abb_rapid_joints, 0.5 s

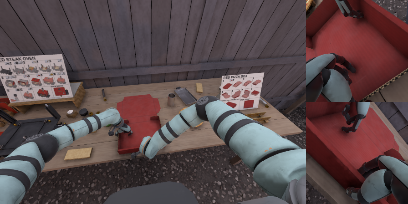R joints 74 18 -114 96 52 -75 143, 368 -14 22, -11 0 -99, 99 2 -11, 14, tips 13 30 103, 18 57 105, 4 57 104. L joints 54 29 -72 64 94 -67 -20, 470 126 22, -6 38 -92, -15 91 38, 40, tips 12 -3 98, 13 -75 98, 5 -37 63. Torso joints 381. Base. Head -8 44. Camera 81 -11 696, 70 -10 -71, -14 -99 0
T_ROB_R: MoveAbsJ [74.1,18.5,-114.0,95.5,52.4,-75.4,142.7], vmax, fine, tool0;
T_ROB_R: g_MoveTo 14.1;
T_ROB_R: Set_thumb [13.5,30.3,103.2];
T_ROB_R: Set_index [17.9,56.6,104.7];
T_ROB_R: Set_middle [4.0,57.5,103.8];
T_ROB_L: MoveAbsJ [54.1,29.2,-71.9,64.2,93.8,-67.5,-20.3], vmax, fine, tool0;
T_ROB_L: g_MoveTo 40.1;
T_ROB_L: Set_thumb [12.2,-3.3,97.7];
T_ROB_L: Set_index [12.8,-75.4,98.2];
T_ROB_L: Set_middle [5.3,-36.6,62.6];
Set_torso [381.0];
Set_base [0.0,0.0,0.0];
Set_head [-7.9,44.0];

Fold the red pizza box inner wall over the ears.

T_ROB_R: MoveAbsJ [72.3,16.8,-115.9,96.4,46.8,-82.2,150.6], vmax, fine, tool0;
T_ROB_R: g_MoveTo 0.1;
T_ROB_R: Set_thumb [15.6,50.5,94.1];
T_ROB_R: Set_index [17.1,39.5,99.0];
T_ROB_R: Set_middle [4.0,51.4,101.0];
T_ROB_L: MoveAbsJ [53.9,28.1,-72.5,62.2,93.3,-67.7,-20.6], vmax, fine, tool0;
T_ROB_L: g_MoveTo 45.3;
T_ROB_L: Set_index [12.8,-85.4,99.2];
T_ROB_L: Set_middle [5.3,-35.8,62.4];
